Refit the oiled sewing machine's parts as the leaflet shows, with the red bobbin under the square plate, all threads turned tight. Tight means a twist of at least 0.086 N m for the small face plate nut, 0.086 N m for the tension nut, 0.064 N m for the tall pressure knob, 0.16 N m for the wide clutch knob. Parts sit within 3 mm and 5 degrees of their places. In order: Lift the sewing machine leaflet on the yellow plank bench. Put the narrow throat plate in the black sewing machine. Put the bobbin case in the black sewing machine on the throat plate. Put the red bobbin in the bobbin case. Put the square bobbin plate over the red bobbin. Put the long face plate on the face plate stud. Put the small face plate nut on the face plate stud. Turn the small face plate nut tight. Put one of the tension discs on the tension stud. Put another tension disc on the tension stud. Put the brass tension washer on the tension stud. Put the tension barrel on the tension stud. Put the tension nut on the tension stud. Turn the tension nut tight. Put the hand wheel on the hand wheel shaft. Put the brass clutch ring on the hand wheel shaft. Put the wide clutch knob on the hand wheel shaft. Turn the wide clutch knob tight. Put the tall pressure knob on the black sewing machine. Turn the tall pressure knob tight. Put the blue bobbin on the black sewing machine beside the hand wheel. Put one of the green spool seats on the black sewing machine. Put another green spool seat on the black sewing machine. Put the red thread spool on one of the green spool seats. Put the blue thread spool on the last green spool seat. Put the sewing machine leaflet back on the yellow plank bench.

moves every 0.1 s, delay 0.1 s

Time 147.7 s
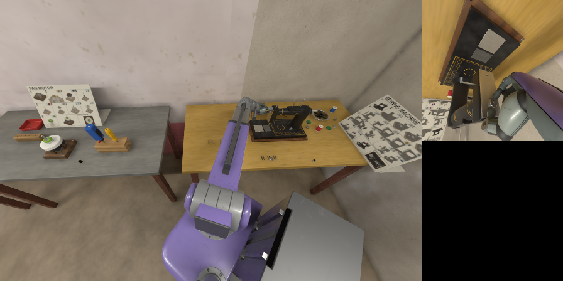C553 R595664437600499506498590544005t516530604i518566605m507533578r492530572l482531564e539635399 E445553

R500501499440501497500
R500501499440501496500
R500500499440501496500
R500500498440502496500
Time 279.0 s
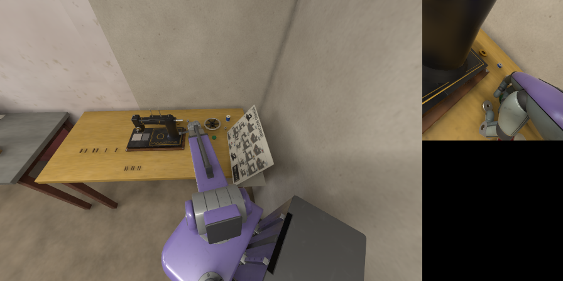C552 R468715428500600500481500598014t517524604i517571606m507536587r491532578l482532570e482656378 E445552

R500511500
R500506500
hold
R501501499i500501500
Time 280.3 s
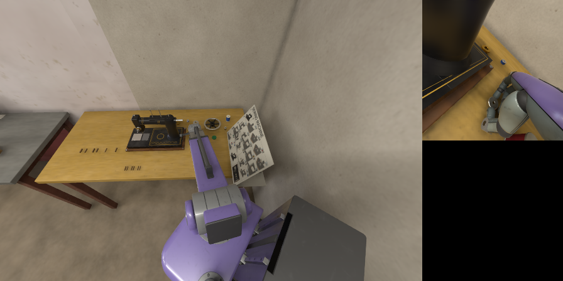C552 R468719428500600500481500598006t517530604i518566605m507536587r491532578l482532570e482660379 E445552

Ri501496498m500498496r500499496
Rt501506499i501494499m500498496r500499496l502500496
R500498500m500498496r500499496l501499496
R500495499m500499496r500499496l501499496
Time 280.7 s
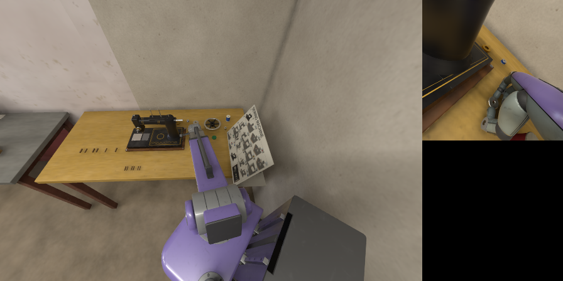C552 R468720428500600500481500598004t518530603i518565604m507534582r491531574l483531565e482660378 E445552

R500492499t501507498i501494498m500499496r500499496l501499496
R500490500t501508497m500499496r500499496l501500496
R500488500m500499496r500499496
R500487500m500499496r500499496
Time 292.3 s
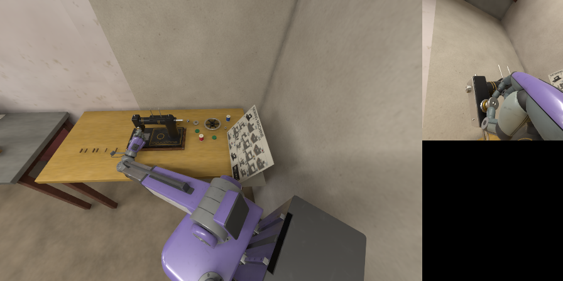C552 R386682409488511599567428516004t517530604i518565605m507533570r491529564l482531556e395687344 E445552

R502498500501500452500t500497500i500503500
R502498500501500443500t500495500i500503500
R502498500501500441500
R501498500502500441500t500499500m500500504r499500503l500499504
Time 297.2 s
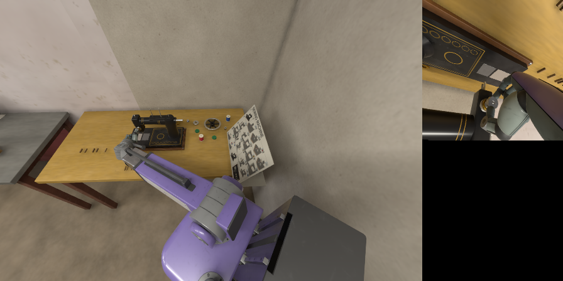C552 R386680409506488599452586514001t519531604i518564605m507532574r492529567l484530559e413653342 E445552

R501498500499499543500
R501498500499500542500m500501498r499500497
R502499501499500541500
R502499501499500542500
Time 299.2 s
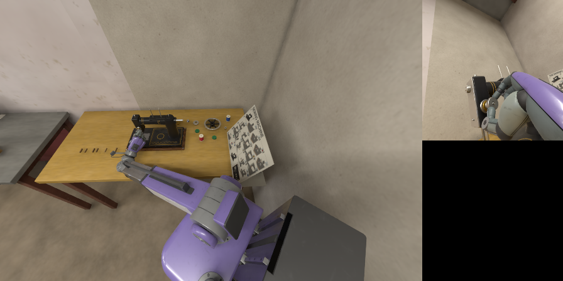C552 R386682409489510599569429515002t517531604i518563605m507533570r492529564l483531557e395687344 E445552

R501499501500500500500t501507497i501493497r500500499
R501499501500500499500t500502499i500498499r500500499l501500500
R501499501500500493500t500499500i500501500r499500500l499500500
R501499501500500484500r499500500l500500501
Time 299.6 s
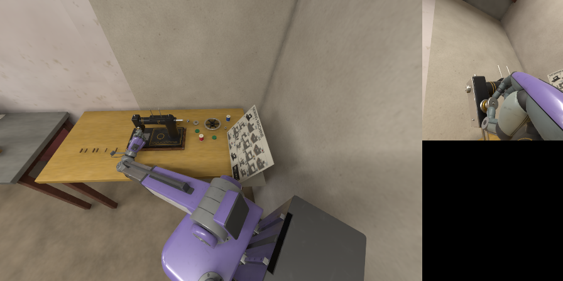C552 R386682409489511599568429515003t517531604i518565606m507533570r492529564l483531557e395687344 E445552

R501498501501500468500t500498500r500500499l500500501
R501498500501500453500t500498500i500501500r501500500l501500500
R502498500502500443500t499495501i499504500
R502498500502499441500t499495501i499504500
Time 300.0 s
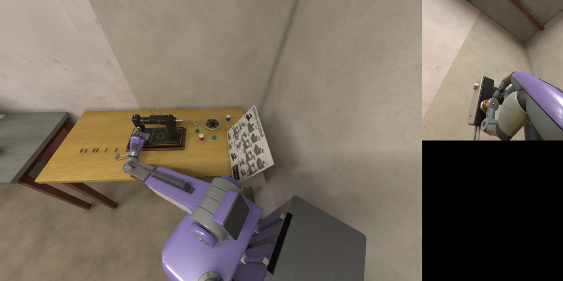C552 R387681409495514599527405515006t517528604i518566606m507533570r492529564l482531557e402689344 E445552

R501498500502499441500t500497500
R501499500501499440500t501501499i500501500m500501507r499500503l500499504
R501499500501500440500m499502509l500499507
R500498500501499441500m499502509r499501509l500500507
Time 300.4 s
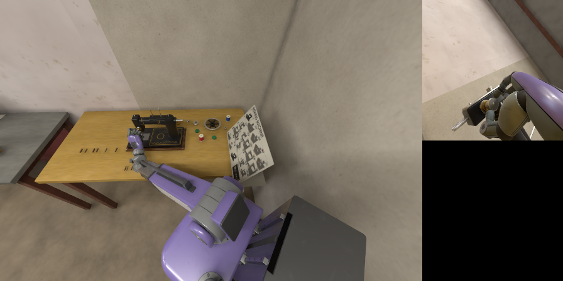C552 R387681409506512599449415514011t517525604i517570606m507533574r492529566l482530559e417685343 E445552

R500498500501499441500m499502508
R500498500501499441500m500501503l500503506
R500499499500499445500m500501503r500501503l500502506
R500499499500499448500m500501503r500501503l500501506
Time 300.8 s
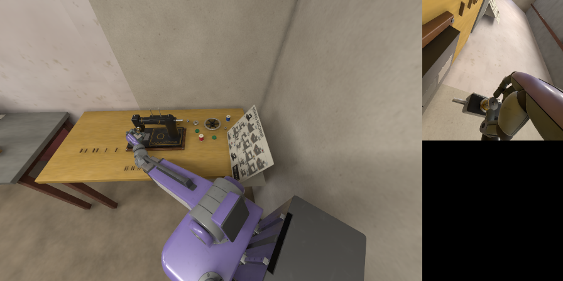C552 R387680409513503599403478513011t517527604i517570606m506535582r491530575l482532566e425672342 E445552

R500499500500500452500
R500499500501500454500m500501503r500501501
R499499500501499457500
R499500499500499456500
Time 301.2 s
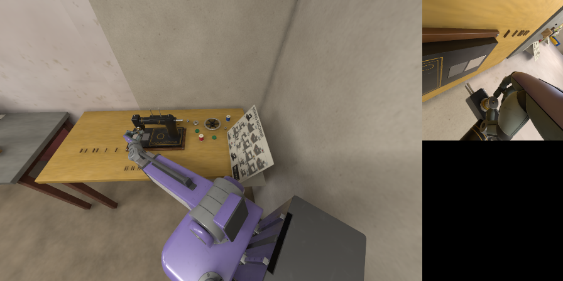C552 R386680409512494599410541514011t517527604i517570606m506536586r491531578l482532570e423660342 E445552

R500500500500500454500m500500501
R500502499500500450500
R500502499500500446500
R500501500501500443500
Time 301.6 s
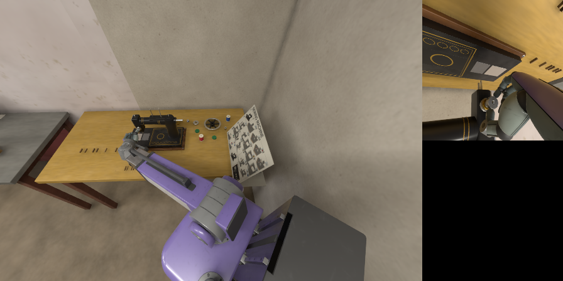C552 R386680409505488599451586513011t517527604i517570606m506536587r491531578l482532570e415653342 E445552

R501501500501500441500
R502501500501501440500
R502500500501501439500
R502500501502501440500
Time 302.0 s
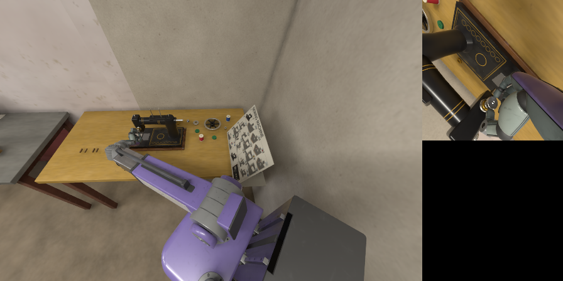C552 R385681409494487599528595514011t517527604i517570606m506536587r491531578l482532570e400654343 E445552

R502500501502500440500
R502500500502501444500
R503499500502501453500
R502500500502501466500
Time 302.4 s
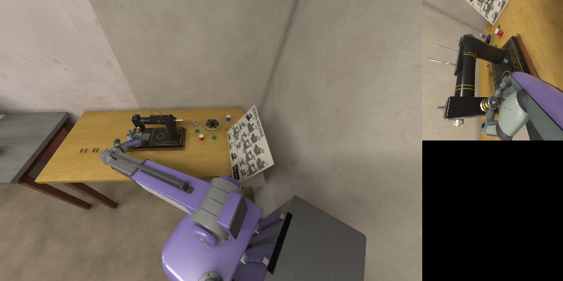C552 R385681409486495599586548515011t517527604i517570606m506536587r491531578l482532570e388664344 E445552

R502499500502500482500
R501499500501500494500
hold
hold
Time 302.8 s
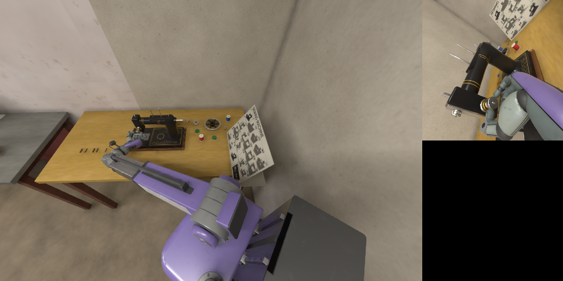C552 R386681409485497599595527515011t517527604i517570606m506536587r491531578l482532570e386670344 E445552

Rt500501500i500498499
Rt500504500i500495499
R501500500500500501500t500505500
R501500500500500502500i500495499
R501499500500500503500i500501500
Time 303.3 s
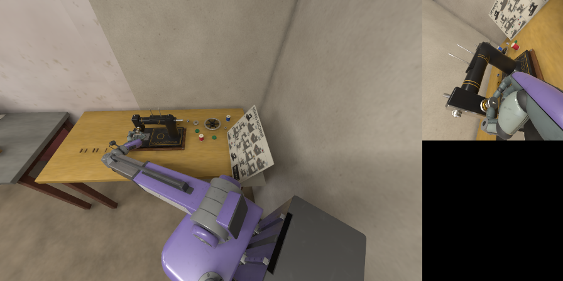C552 R386682409485497599595528515006t517530604i518567605m506536587r491531578l482532570e386670344 E445552

R501499500500500505500t500499499i500498499
R501499500500500511500t500503498i501493497m500499497r500499496l501500498
R501499501499500520500t501507497i502489495m500498496l502499496
R500498500499500537500t501508497i502490495m500498496r500499496
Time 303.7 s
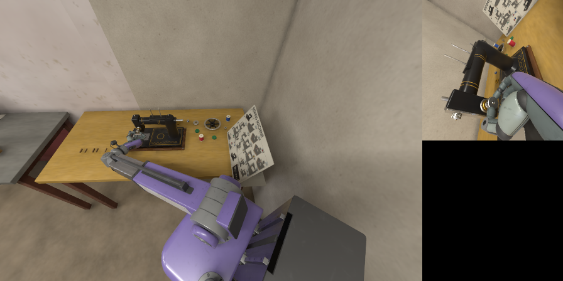C552 R386681409486495599591538515004t517531603i518565605m506535585r492531577l482532569e387669344 E445552

R500498500499500553500t502509496i502489495m500498496r500499496l502499496
R500498500498500562500t502510496m500498496r500499496l501499496
R500498500498500564500m500499496r500499496l501499496
R500497501498500564500m500499496r500499496l501500496
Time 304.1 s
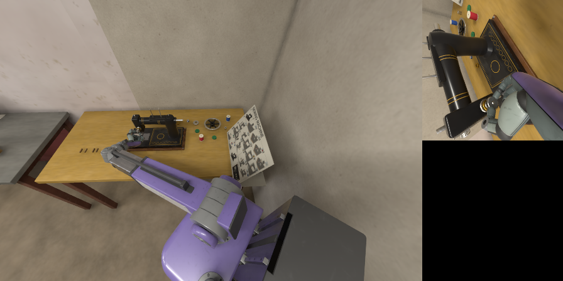C552 R385681409492487599545588515002t517531603i518564604m506533580r492530572l483530564e393659344 E445552

R501497501498500564500m500499496r500499496
R501497501498500564500m500499496r500499496l501500498
R501497501498500562500m500499496r500499496l500500498
R502498501499499555500
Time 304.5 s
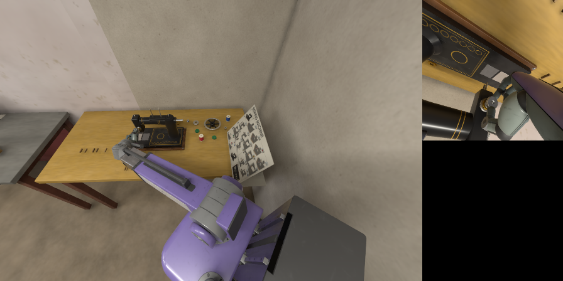C552 R386680409505487599461591514001t518531603i518564604m507532575r492529568l484530560e408652343 E445552

R502499501499499548500m500500497r500500496l500501499
R502499501499499543500
R502499501499499543500
R501499501499500542500m500501498r500501497l501501499
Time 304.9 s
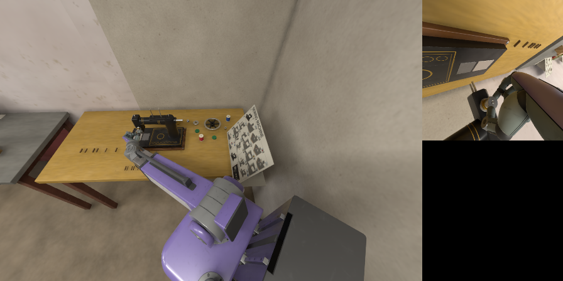C552 R386680409511494599413548513001t518531604i518564604m507532572r492528565l483530557e421657342 E445552

R501499501499500542500
R501500501500500547500
R501500501500500553500
R501500501500500560500
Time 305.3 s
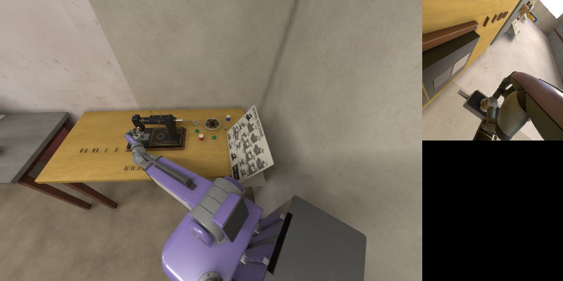C552 R387680409513502599401491513002t517531604i518564604m507532570r492529564l483531556e426665342 E445552

R501500501499500563500
R501500501500500564500
R501500501500501565500
R501500501500501564500
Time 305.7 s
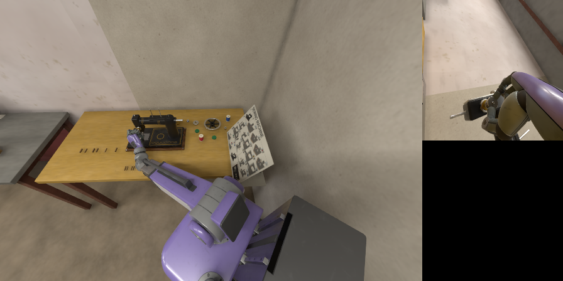C552 R387681409506513599441420514002t517531604i518563604m507532570r492529564l483531556e422680343 E445552

R500500501499501564500
R500500501499502564500
R500500501499502564500
R500500501499502556500
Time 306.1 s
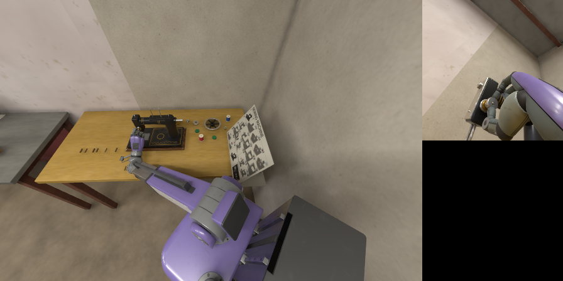C552 R387682409494515599523404516002t516531604i518563604m507532570r492529564l483531556e407689344 E445552

R500500501499502544500
R500499501499502528500
hold
hold
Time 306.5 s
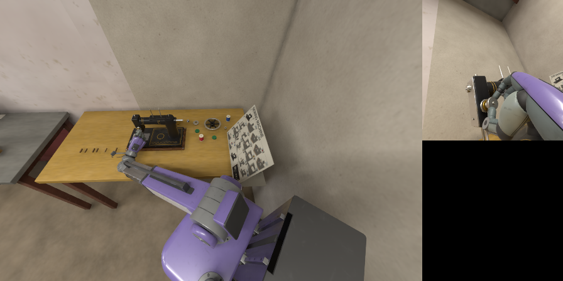C552 R386682409488510599569429516002t516531604i518564605m507532570r492529564l483531556e396687344 E445552

hold
Rt502506497i501494497r500500499
R500498501500501498500t500502499i500499499r500500499
R501498501500501493500t500499500i500501500r499500500
R501498501501501484500r499500500
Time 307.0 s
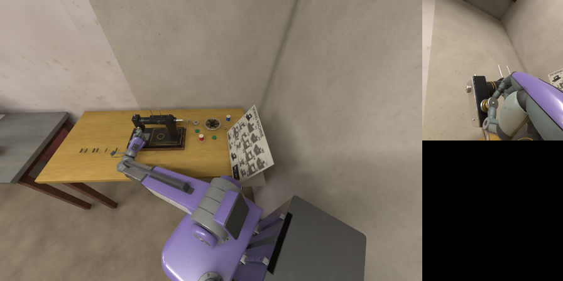C552 R386682409488510599568429516002t515531604i518565605m507532570r493529564l483531556e395687344 E445552

R502498501501501467500t501498500r500500499
R502498501501501451500i500501500r500500499
R502498501501500443500t500496500i500503500
R502498500501500441500t499496501
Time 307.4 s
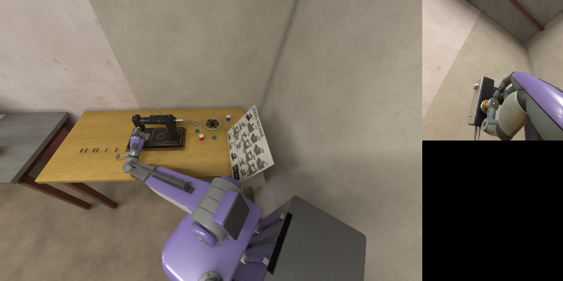C552 R387681409495514599526405515005t516529604i518566605m507532570r492529564l483531556e402689344 E445552

R502498500502500441500t499496500
R501499500502499441500t500499500m500500504r500500503l500499503
R501499500501499441500t501501500m500501510r500499506l500500504
R501498500501500440500m500502511r499501509l500500509
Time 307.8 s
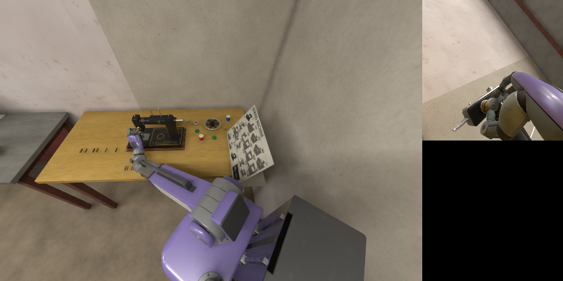C552 R387681410506512599450415514010t516525604i518569605m507532572r492529566l483531558e417685344 E445552

R501498500501500440500t501501500m500503510l500500506
R500498500501499441500m500503507l499500504
R500499499501499444500t501500500m500501503r500501503l500500502
R500499499500499448500m500501503r500501503l500501502
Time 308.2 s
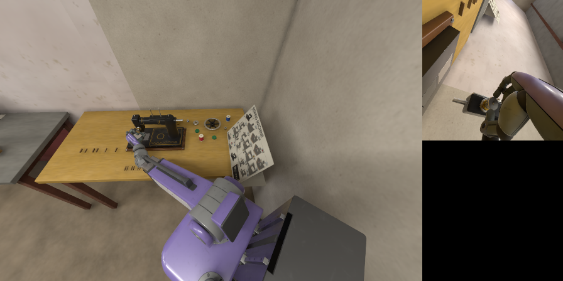C552 R387680410513503599403478513011t517526604i518569605m507536584r491530574l482531564e425672343 E445552

R500499500500500452500r500501503l500502506
R499499500500499455500r500501502
R499499500501499457500l500501502
R499500499501499456500l500500502
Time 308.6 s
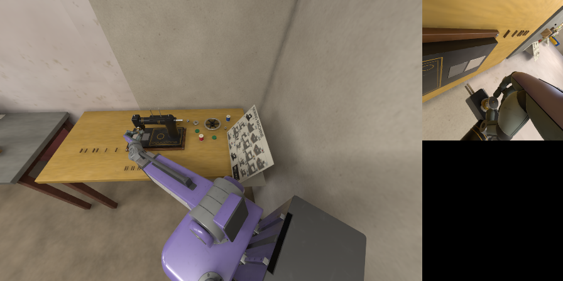C552 R386680410512495599409540513011t517526604i518569605m507536586r492531578l482532570e423660342 E445552

R500500499501500454500
R500501500500500451500l500500501
R500501500500500446500
R501502500500500442500
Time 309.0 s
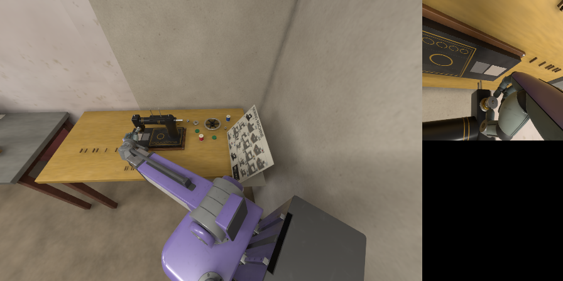C552 R386680409505488599451586513011t517526604i518569605m507536586r492532578l482532570e415653342 E445552

R501502500501501440500
R502501500501501439500
R502500500502501440500
R502500500502500441500
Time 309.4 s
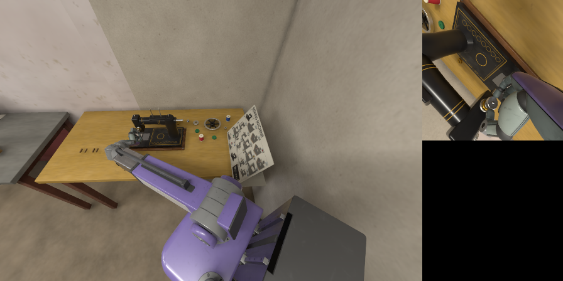C552 R385681409494488599529595514011t517526604i518569605m507536586r492532578l482532570e400654343 E445552

R502500500502500441500
R502500501502501444500
R503499501502501452500
R502499500502501467500
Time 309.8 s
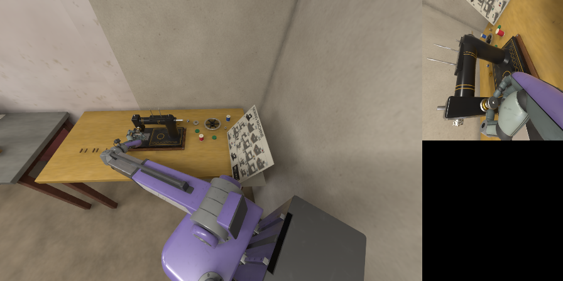C552 R385682409486495599587548515011t517526604i518569605m507536586r492532578l482532570e388664344 E445552

R502499500502501483500
R501500500501500494500
hold
hold
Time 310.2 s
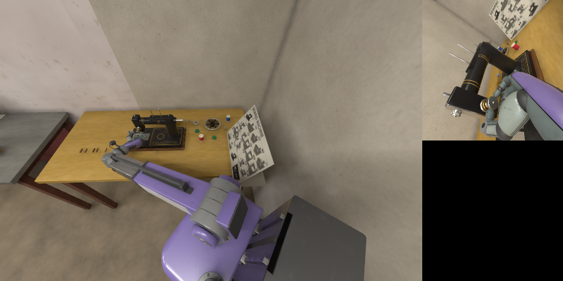C552 R386682409485497599595527515011t517526604i518569605m507536586r492532578l482532570e386670345 E445552

Rt500501500
Rt500505500i500496500
R501499500500500501500
R501499500500500502500t500504500i500495500
R501498500500500503500t500499500i500499500
R501498500500500505500t501501499i501496498m500500499r500499498l500500499
